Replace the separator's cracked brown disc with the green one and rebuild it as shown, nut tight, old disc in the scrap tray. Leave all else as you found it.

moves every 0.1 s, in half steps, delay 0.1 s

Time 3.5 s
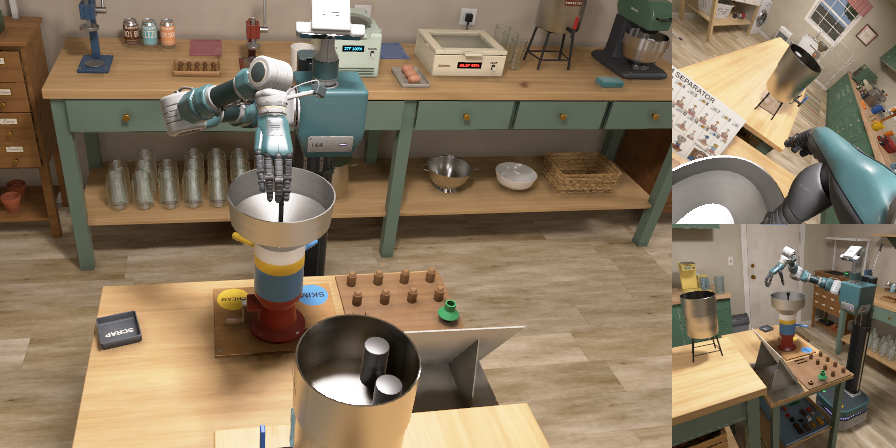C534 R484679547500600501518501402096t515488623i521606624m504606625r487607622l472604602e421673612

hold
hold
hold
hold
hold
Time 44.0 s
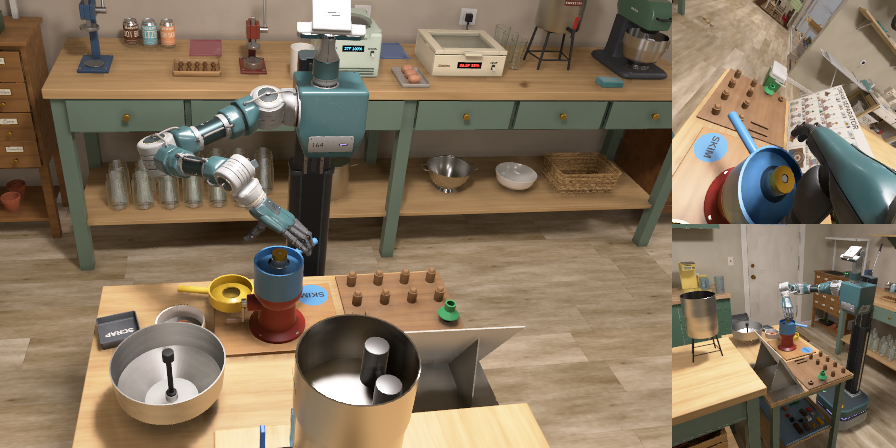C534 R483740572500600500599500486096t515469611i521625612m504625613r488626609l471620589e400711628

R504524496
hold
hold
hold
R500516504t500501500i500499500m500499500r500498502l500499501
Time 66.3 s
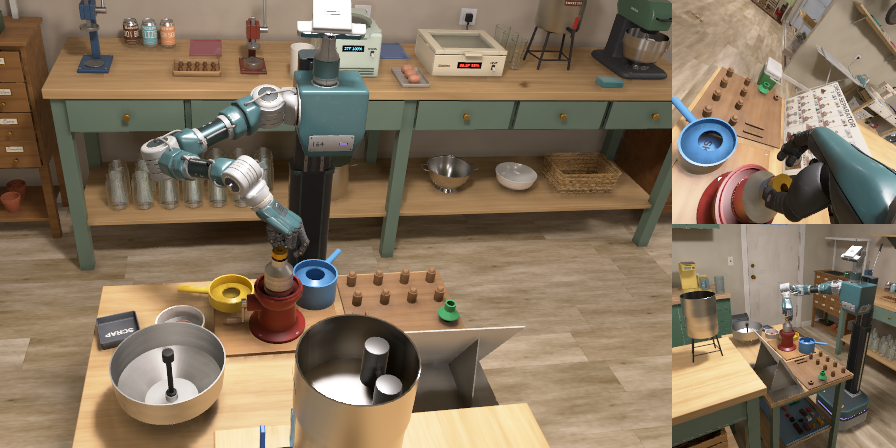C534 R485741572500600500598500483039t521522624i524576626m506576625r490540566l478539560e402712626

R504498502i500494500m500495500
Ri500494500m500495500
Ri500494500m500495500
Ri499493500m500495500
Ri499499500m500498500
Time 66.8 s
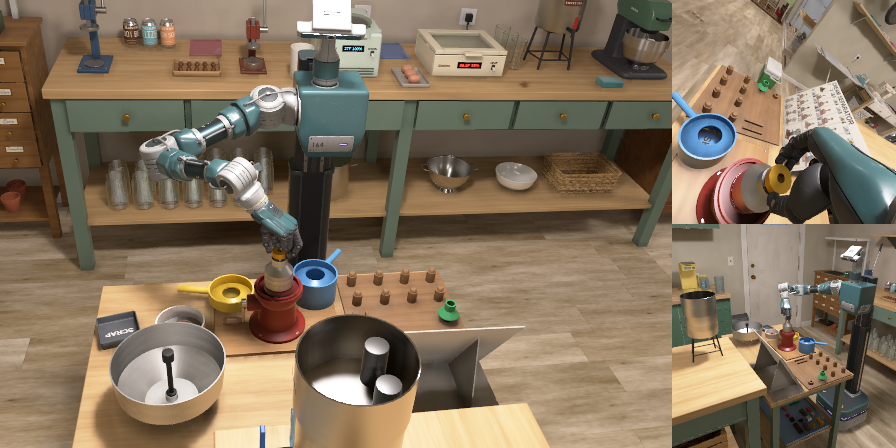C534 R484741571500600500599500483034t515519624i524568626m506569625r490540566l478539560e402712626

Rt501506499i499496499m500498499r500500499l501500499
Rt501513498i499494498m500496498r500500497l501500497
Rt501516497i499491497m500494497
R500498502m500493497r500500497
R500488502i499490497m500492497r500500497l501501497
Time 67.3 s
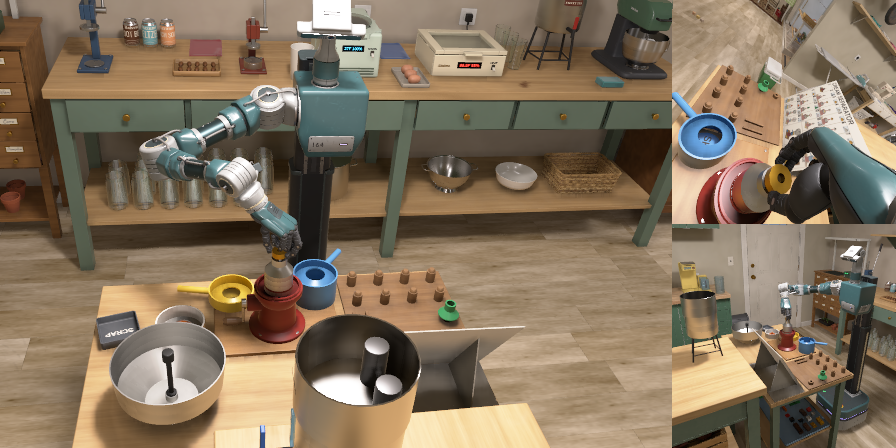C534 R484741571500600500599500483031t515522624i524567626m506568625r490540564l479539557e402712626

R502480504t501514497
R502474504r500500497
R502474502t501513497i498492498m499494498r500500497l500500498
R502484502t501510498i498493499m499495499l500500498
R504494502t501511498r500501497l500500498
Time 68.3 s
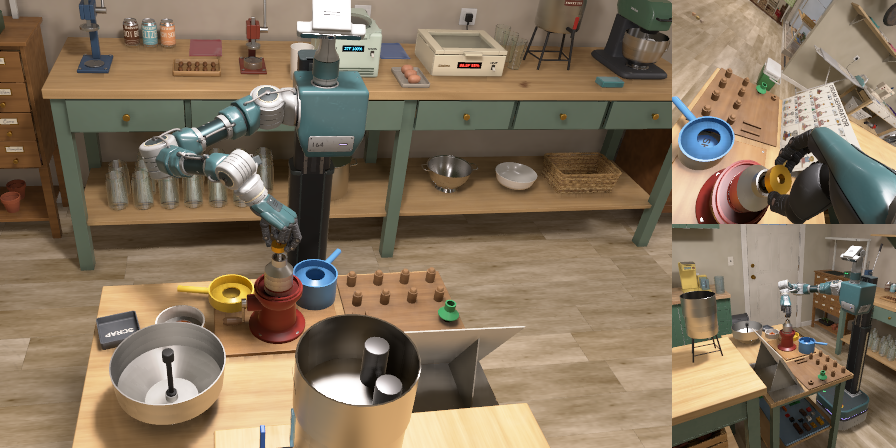C534 R483736570500600500598500483030t514521624i524566625m506567625r490541557l478541551e403711625

R461498446500512500500t501516497r499501499
R452502431500514500500
R448516425500514500500
R452534429500514502500
R461558444500512502500
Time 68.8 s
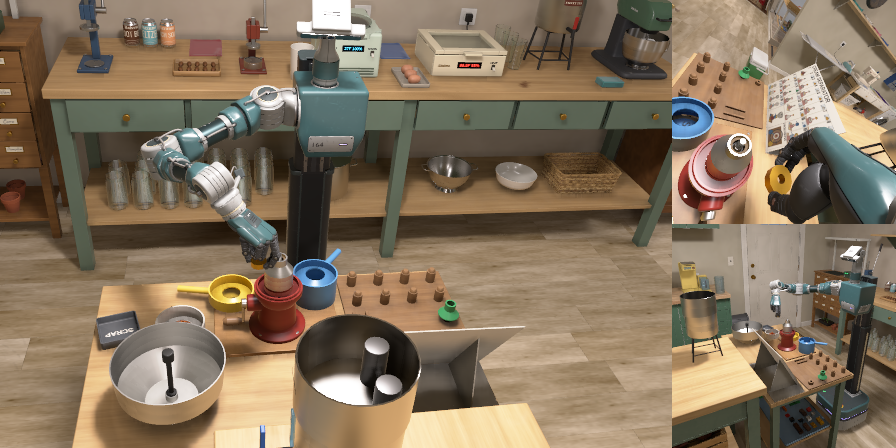C534 R471739553500600501596500471030t514521624i524566625m506567625r490542556l478542551e404710623

R471576459498508502500
R484590478498504500500
R495596492498502500500
R500600500e505534507
R502600502e508532505
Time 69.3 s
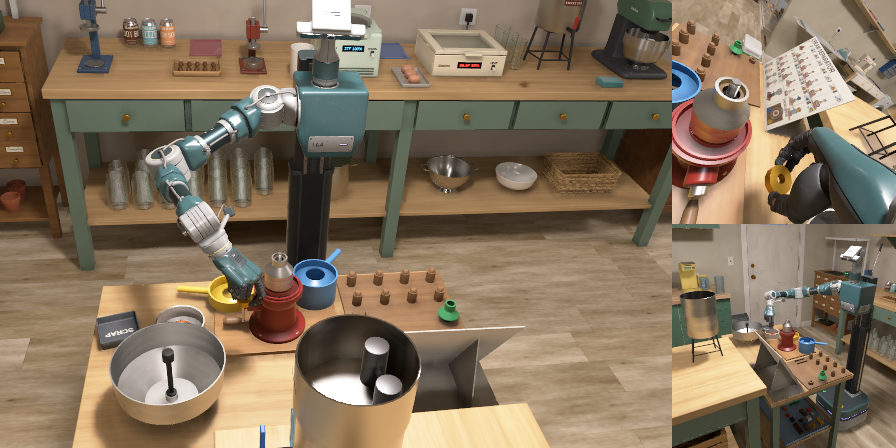C534 R466762545500600501594500466030t514521624i524566625m506567625r490542556l478542551e407717623

R502598502e512534503
R502596502e516538501
R502592502e518536500
R502584502
R500562502
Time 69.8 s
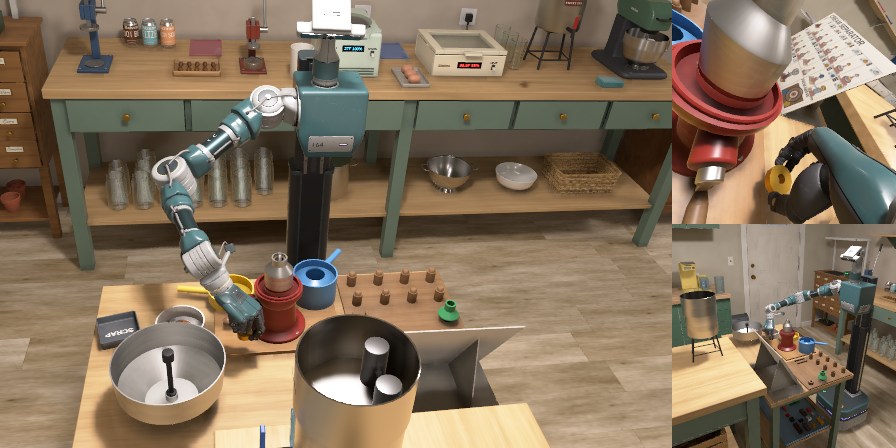C534 R466788545500600501594500466030t514521624i524566625m506567625r490542556l478542551e410727624

R502544504
R502530502
R502524502t502512498i499494499m500495498r500501500
R502514502t501504499i500498499m500498499
Rt500499500i500501500m500501500r500499500
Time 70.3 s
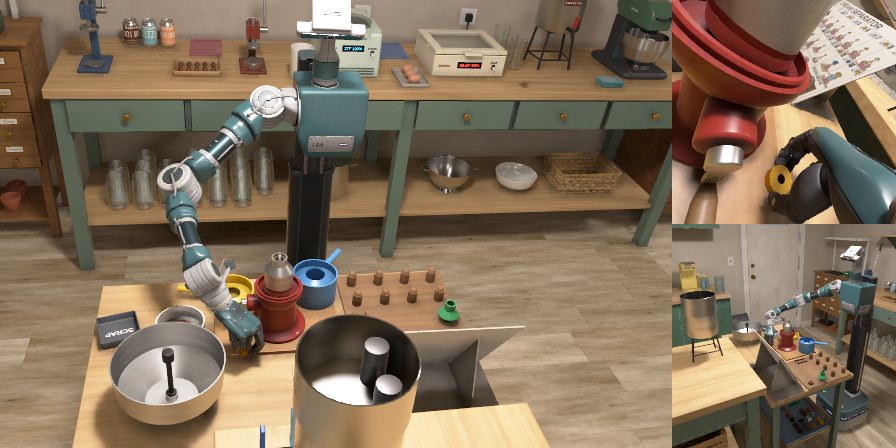C534 R466799545500600500594500466030t514521624i524566626m506567625r490542556l478542551e413732624

Ri500501500r500499500
R500502502t500498500i500502500m500502500
Rt500498500i500503500m500503500
Rt500495500i500508500m500508500r500500501l500499501
Ri499509500r500498503
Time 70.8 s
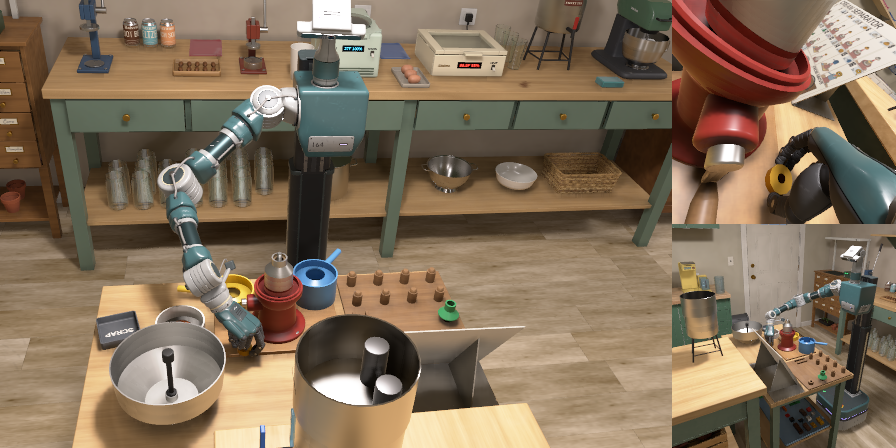C534 R466799545500600500594500466035t514519624i524569625m506570625r490541556l478542551e413732624

Rt500495500i499509500m500504500r500499506l500499504
R502500502i499506500r500499504l501499503
R502484502t501491500i499510500m500505500r500500503l501499506
R502460504t501490500i500510500r500500502
R502428502t501496500i500504500r500500502l500499504
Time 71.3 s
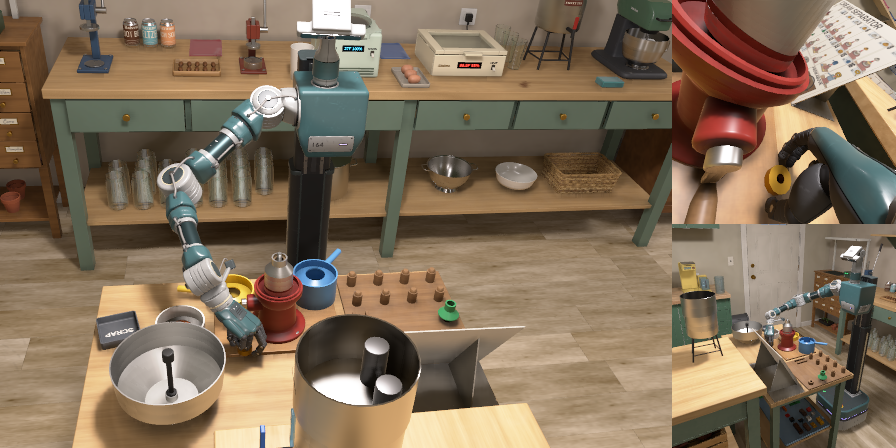C534 R466797545500600500594500466053t515512624i523582625m506578626r490540562l479539556e413732624

R502408504t500503500i501498500r500500502l500500502
R502396502i501496500r500500502e480456494
R502392504r500500502
R503390506r500500502
R507392511
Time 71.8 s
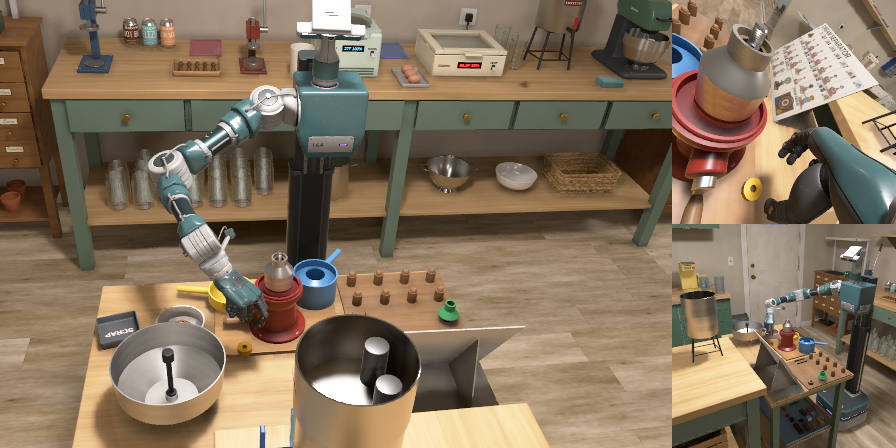C534 R466772545500600500594500466054t515512624i524582625m506580625r490540565l478539559e407722624

R516396522
R527404537
R537416554
R548432569
R553450577e480478516
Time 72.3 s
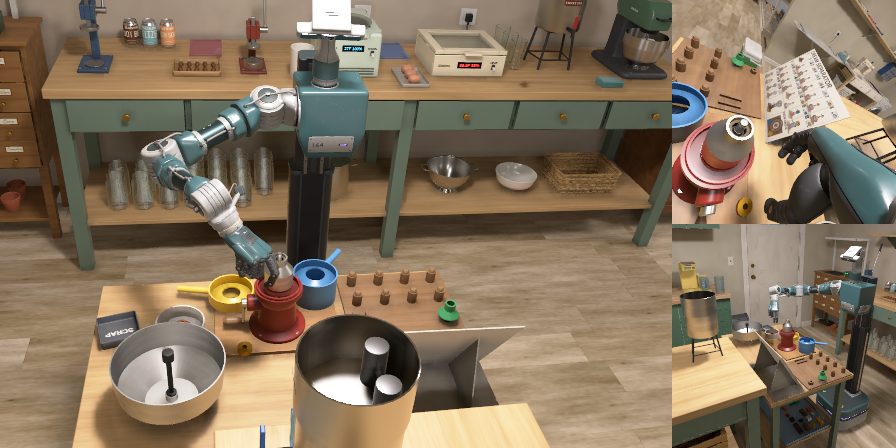C534 R472747554500600500594500466054t515512624i524581625m506580625r490540566l478539559e403714625

R555462579
R546472566
R534482547
R520490528
hold
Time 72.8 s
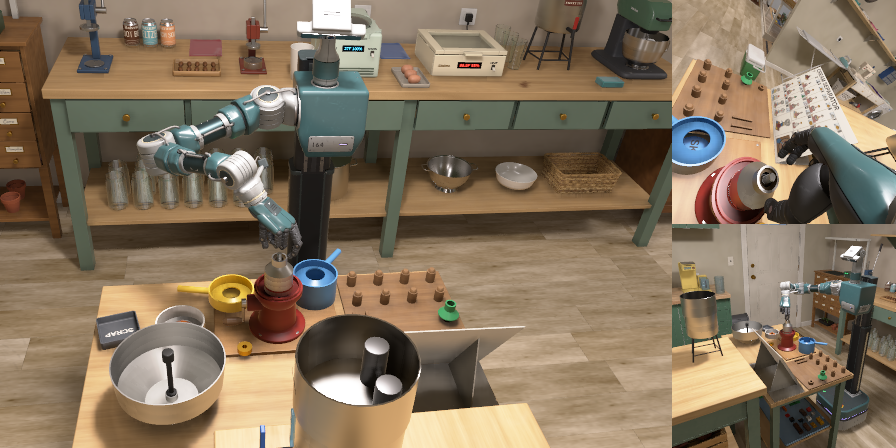C534 R483739570499600500594501466054t515512624i524581625m506580625r490540566l478539559e400710628

hold
R502514500t500501500i500499500m501499500
R502532500t500503500
R502538502t500507500i499496500m500496499r500501499l501500499
R500532502t500504500i500495500m500496500r500501500l501500500
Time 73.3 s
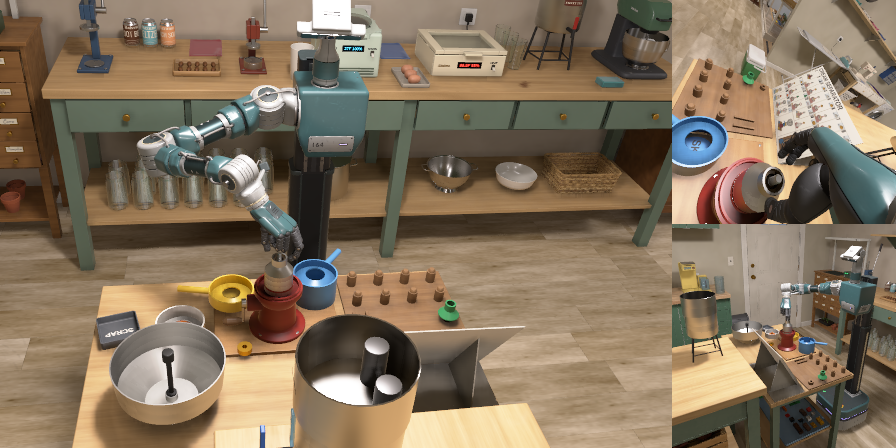C534 R484743571500600500594500466051t515514624i524581625m507580625r490540566l478539559e400711628

R502518502t500504500i500495500m500495500
R502510502t500504500i500495500m500496500r500500501
Ri500495500m500495500
Rt500504500i500495500m500495500
Rt500504500i500495500m500495500
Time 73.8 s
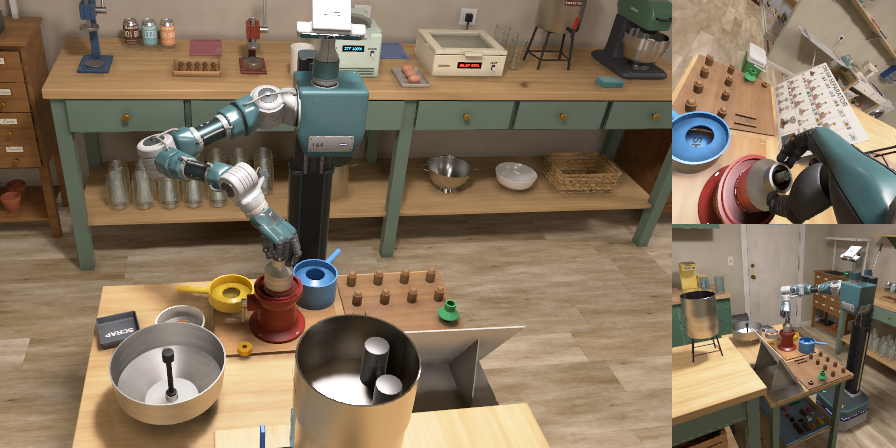C534 R484747571500600500594500466037t515520624i524573625m506573625r490540566l479539559e400713629

Rt500501500i500495500m500495500
Ri500499500m500499500
Rt500507499i499498499m500498499r500500499
Rt501513497i499496499m500496498r500500497l500500497
Rt501516497i499494499m500494498
Rt501516497i499493499m500493498r500500497
R502488504t501515496i499492498m499492497r500500497l501500498
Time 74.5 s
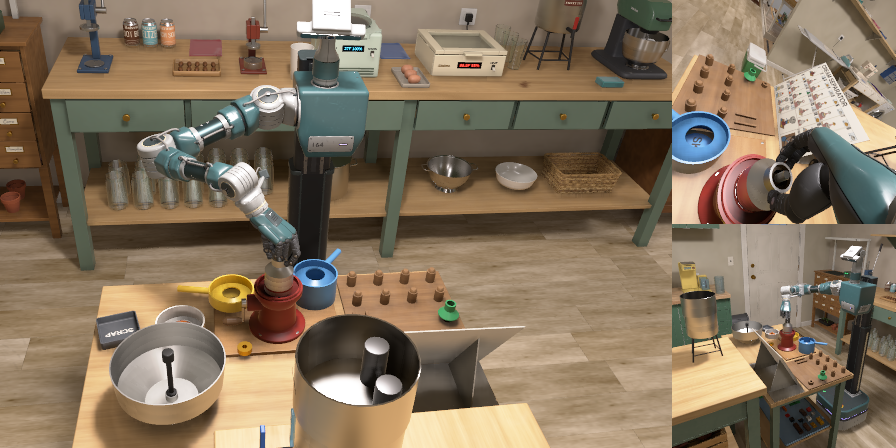C534 R483747571500600500594500466033t515523624i524570625m507570625r490540564l479539557e400713629

R502476504t501515496l501501498
R502468502r500500497l501501498
R502468502r500500497l500500498
R502480502
Rr500501497l500500498
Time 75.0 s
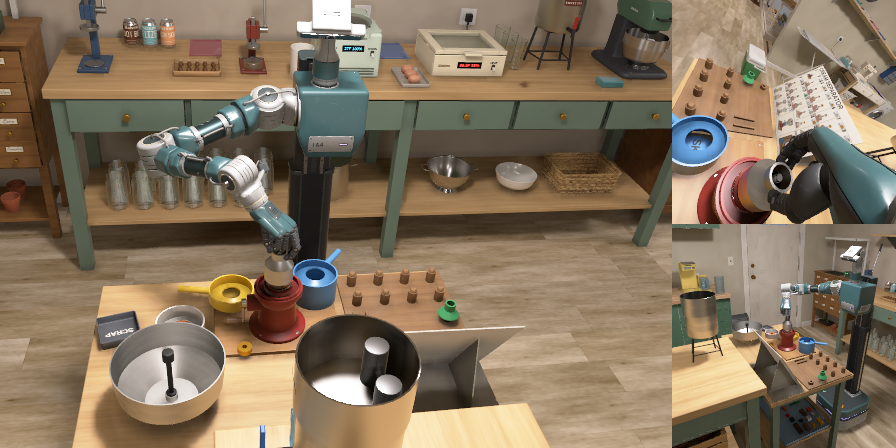C534 R483741571500600500594500466032t515523624i523570625m506569625r490540560l479540554e400711628

R502498502
hold
R502494502r499501499l500501499
R502474504
R502450504
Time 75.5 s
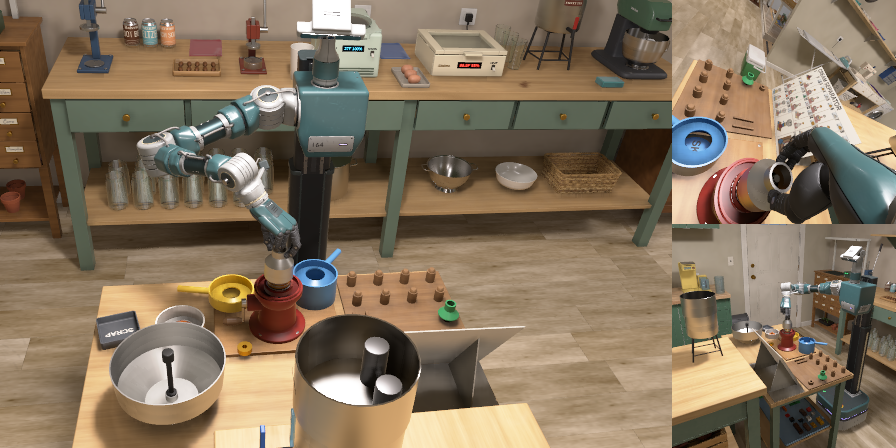C534 R483740571500600500594500466032t515523624i523570625m506569625r490541557l479540552e400711628

R504422504t500516496r500501499l500501499
R504404500
R503408488e516468475
R501432470
R501482442
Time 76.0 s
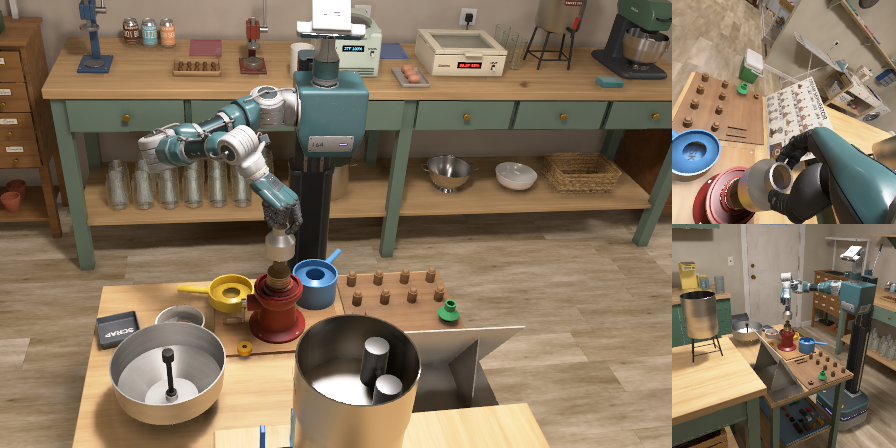C534 R484721570500600500594500466032t515523624i523570625m506570625r490542556l478542551e403705623

R501528418
R500550408502500498500
R500552408
R500558414
R501564418
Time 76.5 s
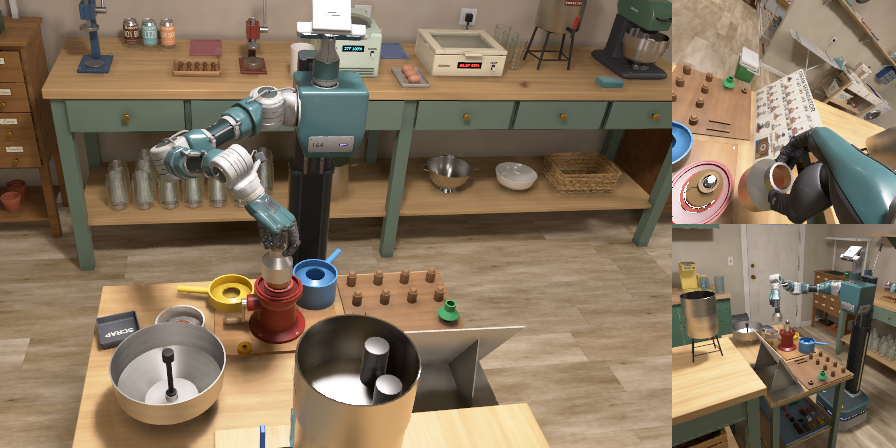C534 R483726548501600502594500466032t515523624i523570625m506570625r490542556l478542551e414707614

R500576430
R501586442500500500500e542522480
R499598462e531528487
R500602476
R501606492
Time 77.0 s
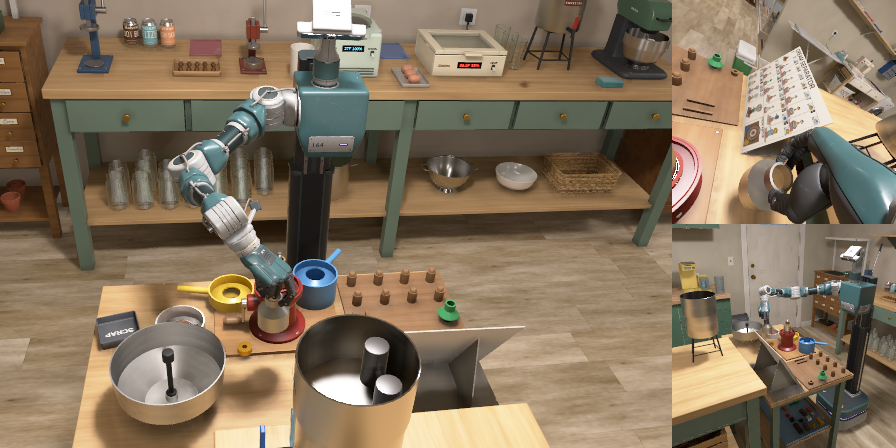C534 R483747530501600503594500467032t515523624i523570625m506570625r490542556l478542551e425713607

R500604498
R502602502
R502594502
R502574502
R502554504
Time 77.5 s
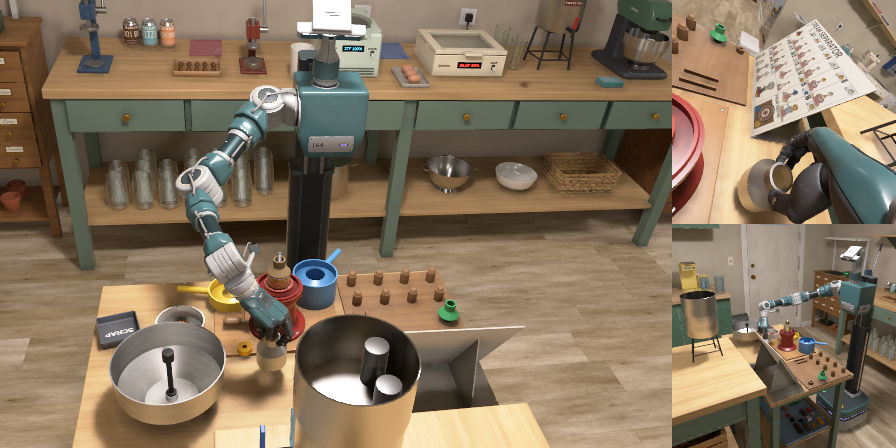C534 R483776529501600503594500466032t515523624i523570625m506570625r490542556l478542551e429725609

R502536504
R502526502t501512498i500494499m500495499r500501500e508504499
R502516502t500504500i500498500m500498500r500501500
Rt500499500i500501500m500501500r500499500
Rt500499500i500501500m500501500r500499500
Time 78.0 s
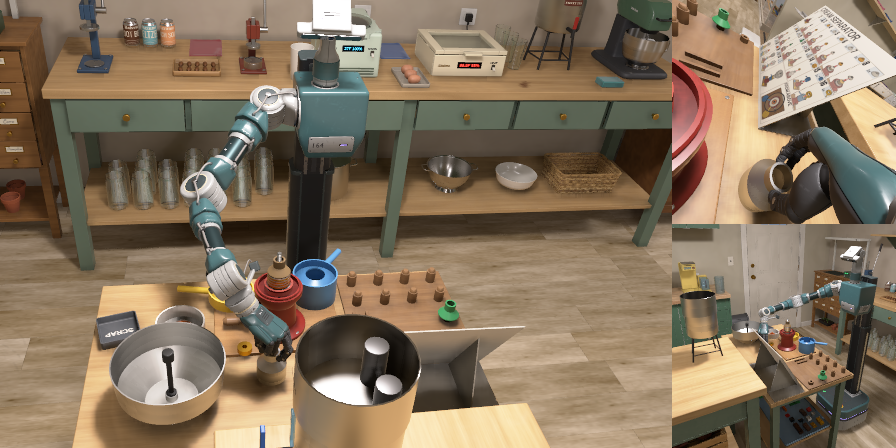C534 R483786529501600502594500466033t515522624i524570625m506570625r490543556l478542551e431728609

Rt500498500i500502500m500502500
Rt500498500i500503500m500502500
Rt500497500i500504500m500504500
Rr500500502l500499501
Ri500502500m500503500r500500504l500498504
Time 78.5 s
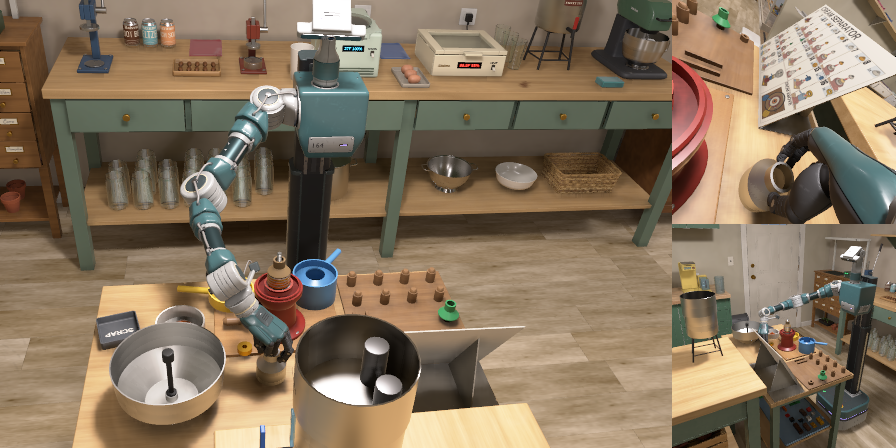C534 R483786529501600502594500466039t514519624i524574625m506573625r490542556l478542551e431728609

Rr500499504l501497504
R502496504r500499506l501499505
hold
Rr500499505l500500503
Rm501500500r500500502l500499502
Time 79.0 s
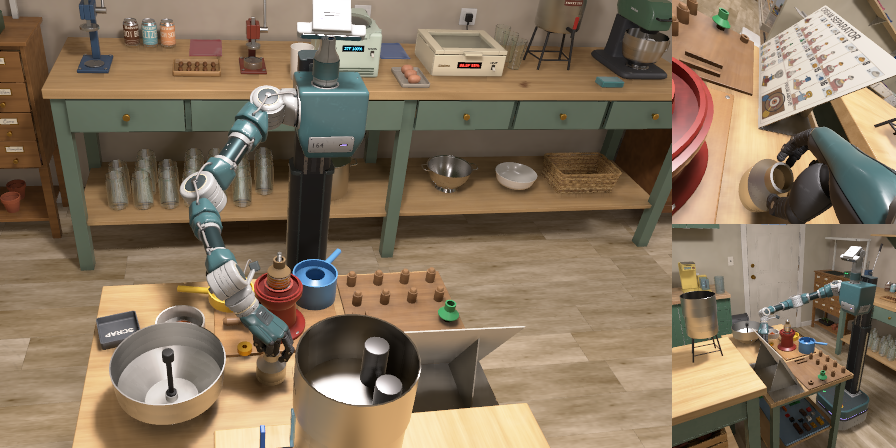C534 R483786529501600502594500466043t514518624i524576625m506576625r490541563l479540556e431728610

Rr500500502l500500502
R502486504
R502466504
R500444518
R502430544
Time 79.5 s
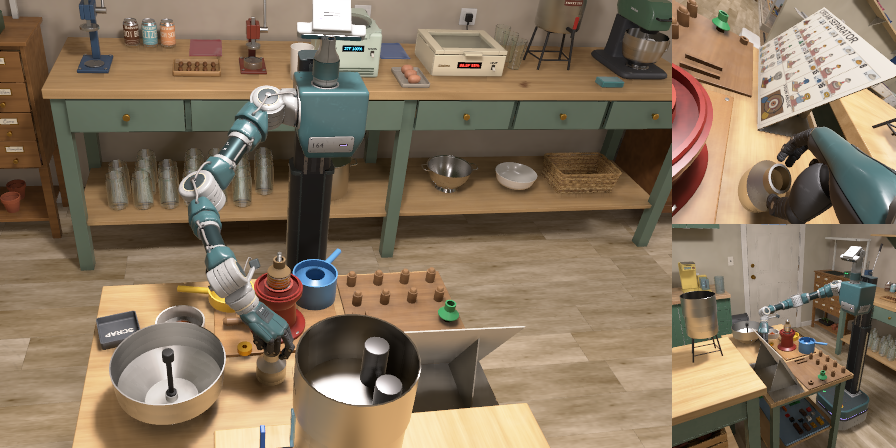C534 R483783529501600502594500466043t514518624i524576625m507576625r490541566l478539559e430727610

R500426564
R501426574498500502500
R503424577
R503424575
R503424575e453466530
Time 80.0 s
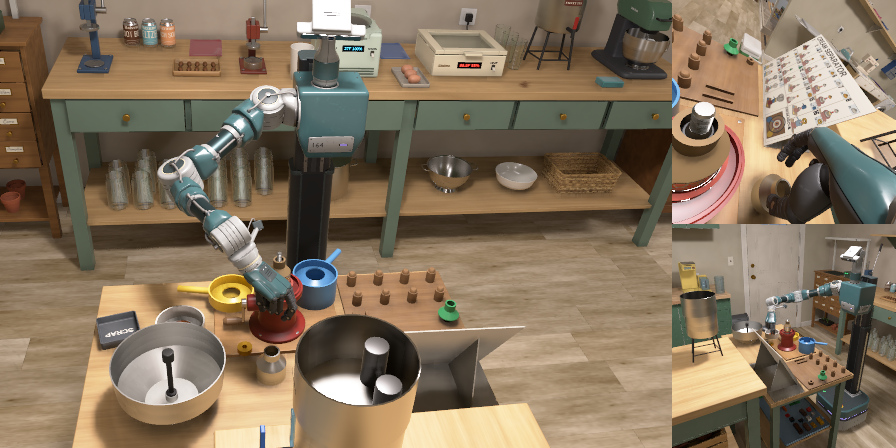C534 R483764545500600501594500466043t514518624i524576625m507576625r490541566l478539559e414722618

R503424577500500500500
R503426575
R504430573500500500500
R505440561
R504456545
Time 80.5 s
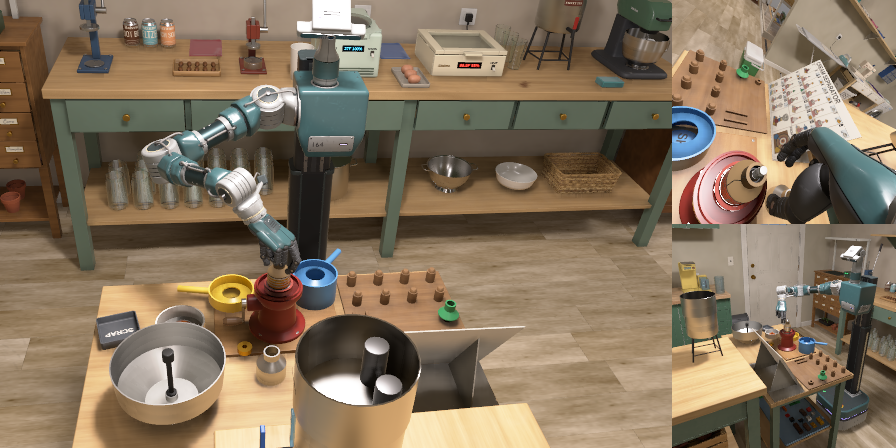C534 R483744564500600500594500466043t514518624i524576625m507576625r490541566l478539559e403713625

R502472526
R501488512
hold
R502500502
hold
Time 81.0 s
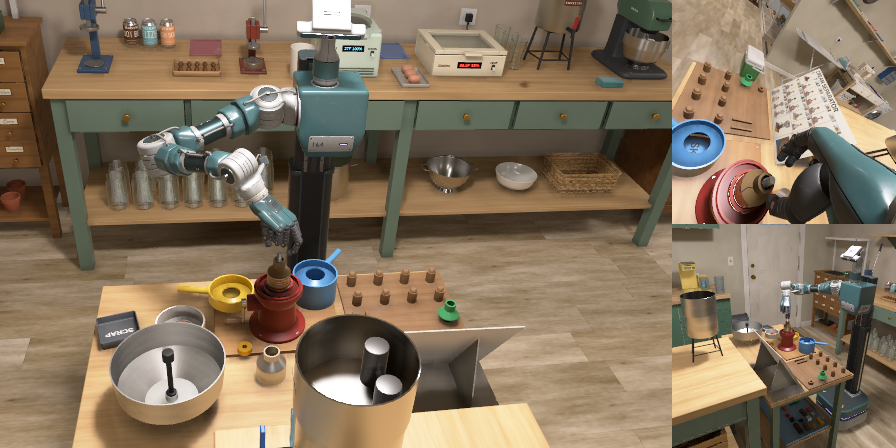C534 R483738571500600500594500466043t514518624i524576625m507576625r490541566l478539559e401711627

hold
hold
R504500502
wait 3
R502522504t501502500i500499500m500499500
R502544504t501507499i500497499m500497499r500500499l501500499
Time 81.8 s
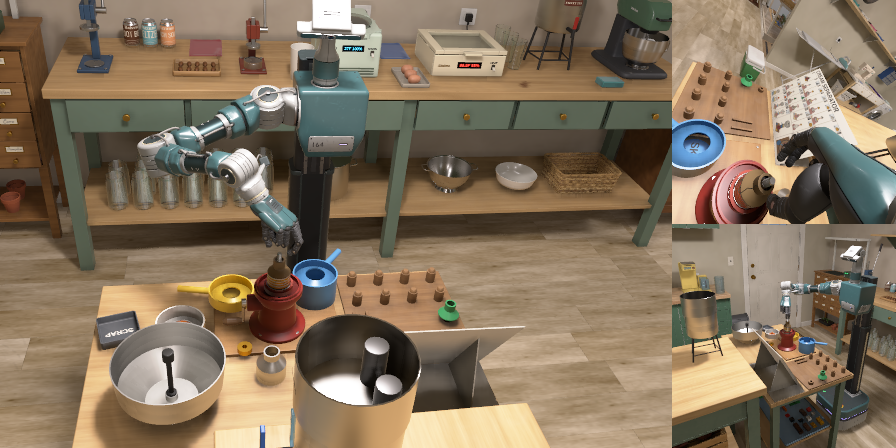C534 R484738570500600500594500466043t514518624i524576625m507576625r490541566l478539559e401711627

R500548504t501502500i500499500m500499500r500499500l500500501
R500540504t500505500i500497500m500497500r500500499l500500499
R502526502t500502501i500496501m500496501r500500501l500500501
R502512502t500503500m500495500
R502504502t500504500i500495500m500495500
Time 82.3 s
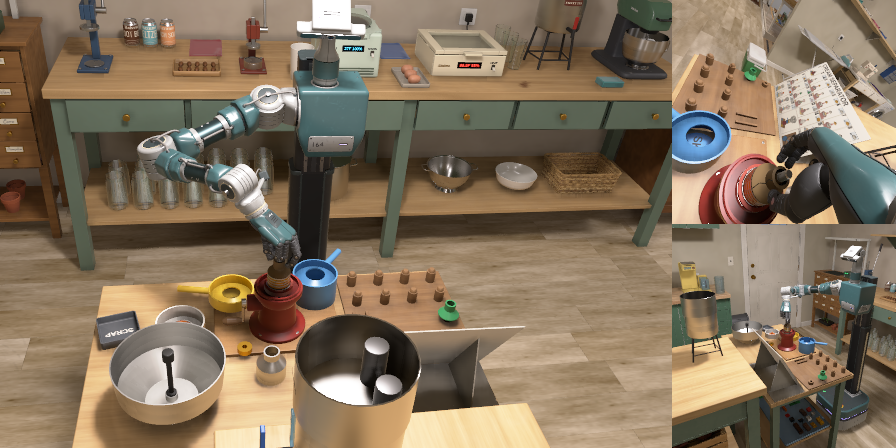C534 R483748571500600500594500466034t515523624i524572625m507572625r490540565l478539559e400714629

Rt500504500i500494500m500495500
Ri500494500m500495500
Rt500499500i500494500m500495500
Rt500502499i500498499m500499499
Rt500508498i499497499m499498499r500500499l500500499
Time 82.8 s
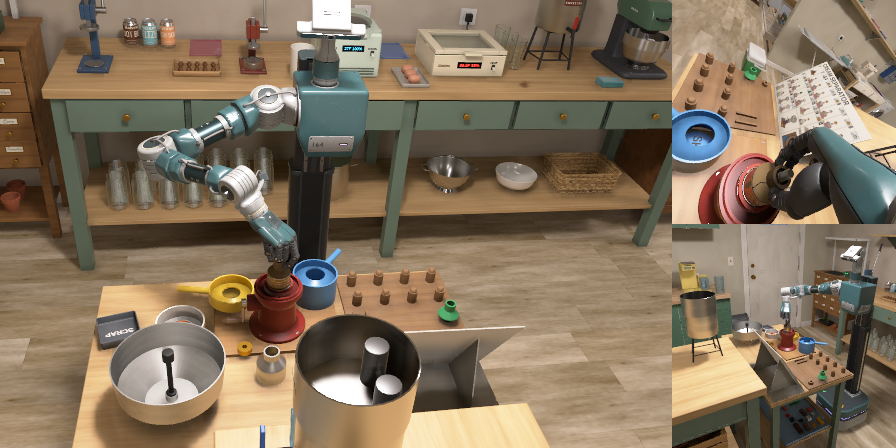C534 R483749571500600500594500466026t515525625i524565626m507566626r490540566l479539560e400714630

Rt501513497i499497498m499498498r500500497l500500497
Rt501514497i499495498m500496498l501500497
R504496502t501512497m500495498r500500497
R504486502i499494499r500500497l501501498
R502476502l500500498
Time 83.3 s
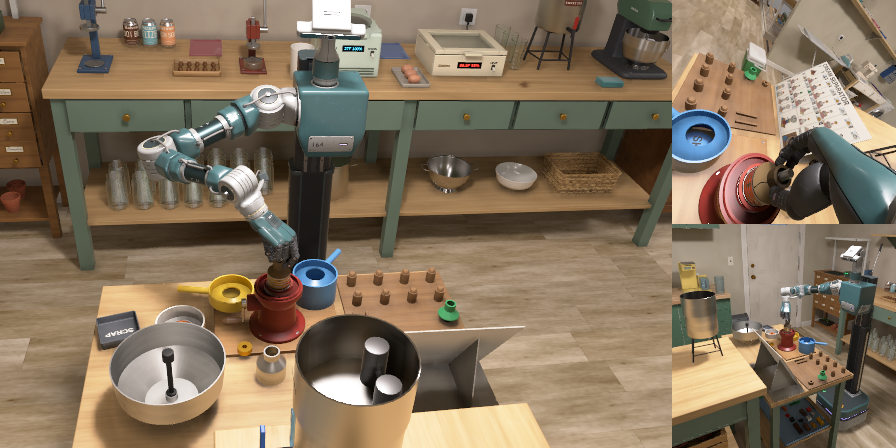C534 R483749571500600500594500466024t515527624i524566625m506566625r490540563l479539557e400714629

R502470504r500500497l500500498
R502470502t501510498r500500497l500500498
R502480502
Ri499493498r500501497l500501498
hold
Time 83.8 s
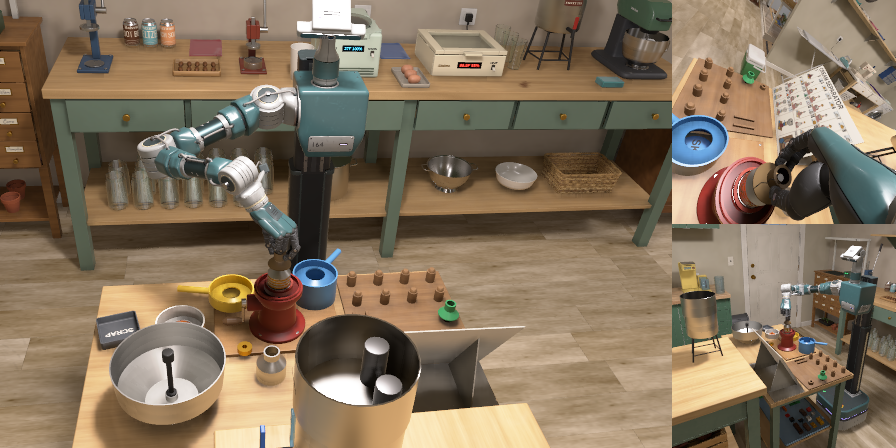C534 R484743571500600500594500466024t515527624i524565626m506566625r490540559l479540554e400713628

hold
R502476502t501511497i499494498r499501499l500501498
R502450502e501478492
R500422502
R490418503t501508498i500496499m500497499r500501499
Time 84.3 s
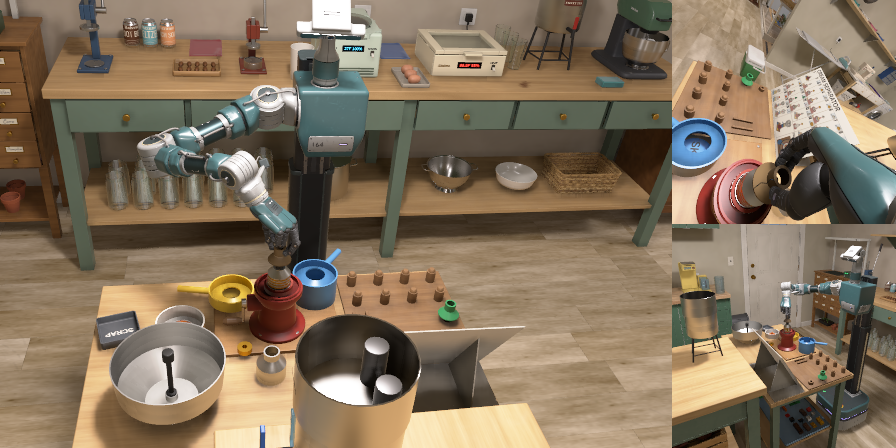C534 R484738571500600500594500466023t515527624i523565625m506566625r490542557l478541551e400710627

R460462498500504500500
R428518492500508500500
R411548488500510500500l500500501
R409554490502510500500
R413556490502508500500
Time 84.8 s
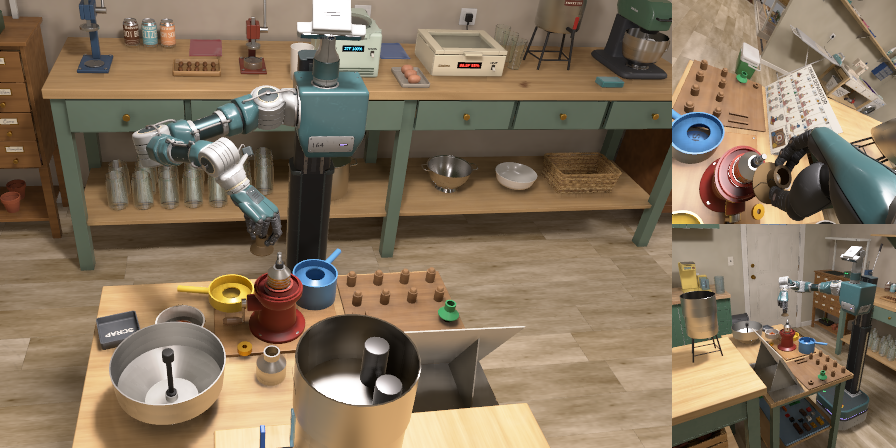C534 R470733569500600500592500462024t515527624i524565625m506566625r490542556l478542551e395707634

R415554488500508500500
R413554488500510500500
R413554490500510500500
R413554490500508500500
R413554490500508502500
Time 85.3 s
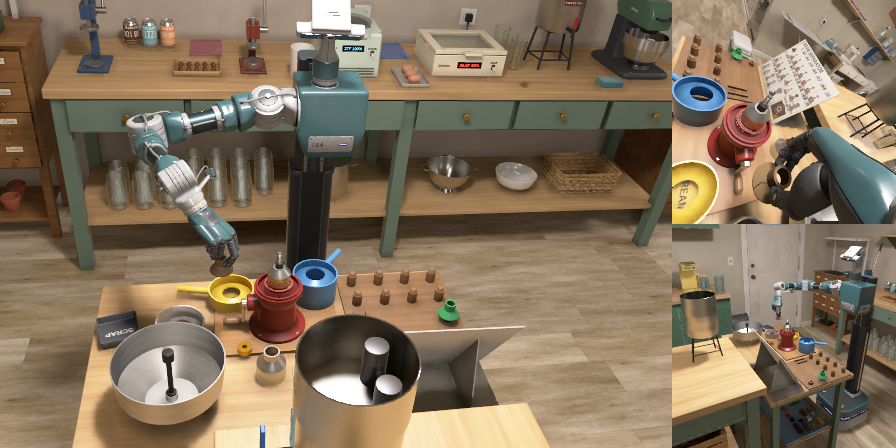C534 R446748565501600501589500454024t515527624i524565625m506566625r490542556l478542551e388706647

R413554490500510502500
R413552490500510500500
R413552490500508500500
R413554488500508500500
R415554488500508500500e505510490
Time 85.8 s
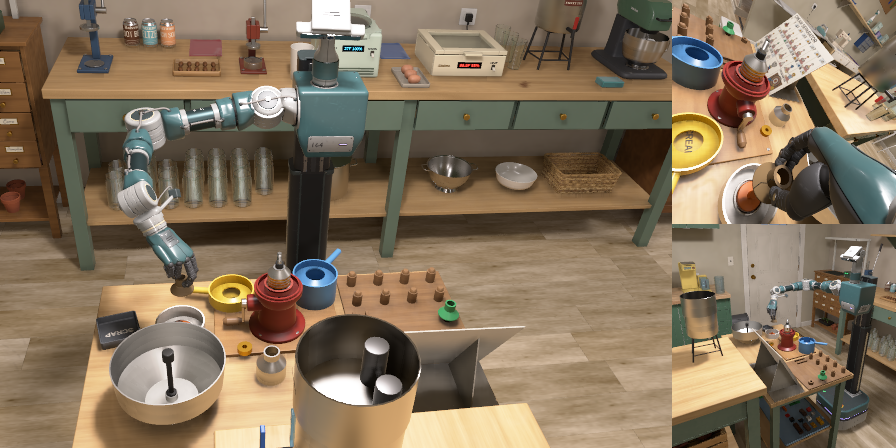C534 R422763562501600502585500447024t515527624i524565625m506566625r490542556l478542551e386706652

R415554490502510500500
R413552490500510502500
R413554490500508502500
R417550491500508500500
R424548491502508500500
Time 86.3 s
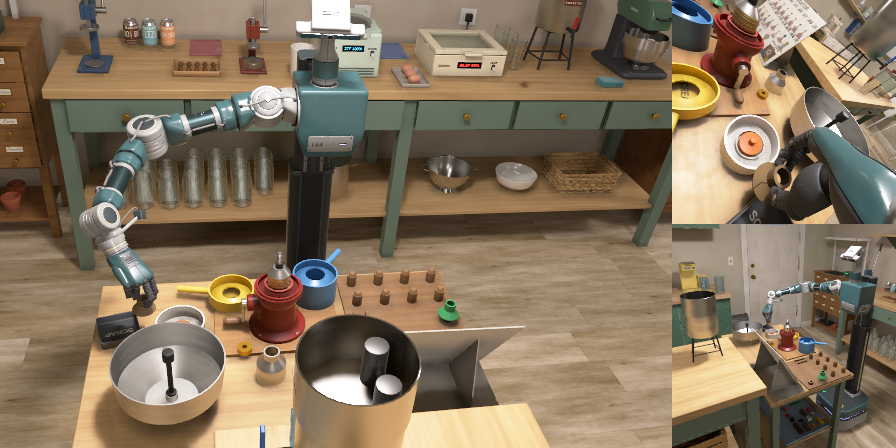C534 R397778559502600502580500440024t515527624i524565625m506566625r490542556l478542551e388711648

R440538495500506500500t501510498i499495499r500501500l501500500
R460524496500504502500m500496499
R480508500t501511498i499494499
hold
hold
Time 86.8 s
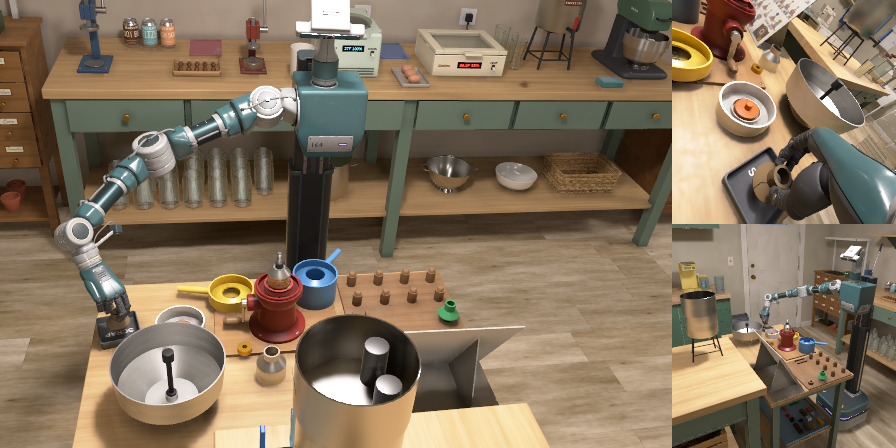C534 R383787556502600503577500436024t515527624i524565626m506566625r490543556l478542551e394718640

hold
hold
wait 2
Rt501507498i499495498m500497499
R504496504
hold
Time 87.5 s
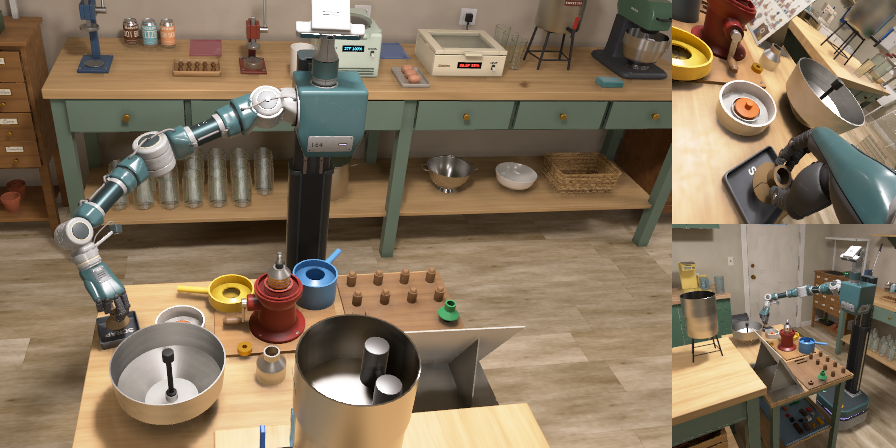C534 R383787556502600503577500436024t515527624i524565625m506566625r490543556l478542551e394717640

Ri499496499
hold
R504504502498500502500
R504512504495500506500
R503522506493500505500
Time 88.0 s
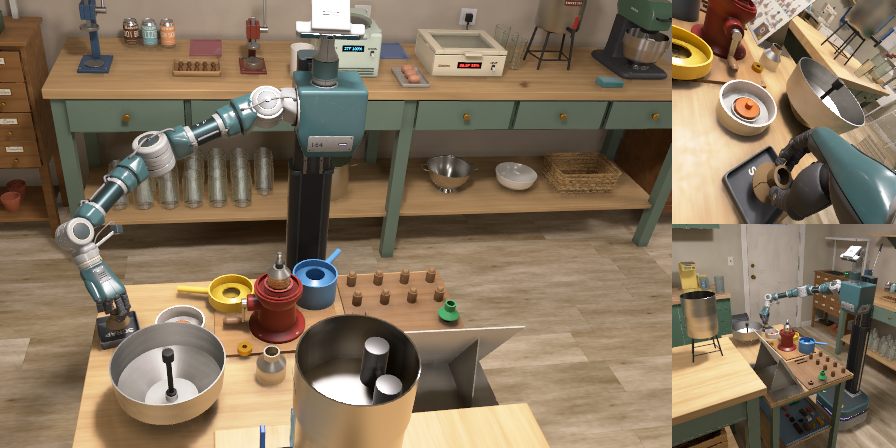C534 R383787556501600502577501436024t515527624i523566625m506566625r490543556l478542551e393717640

R503530506
R504532504498502502500
R502526502
R502516502t501504499i500498499m500498499
R504506502t499500500i500499500m500499500
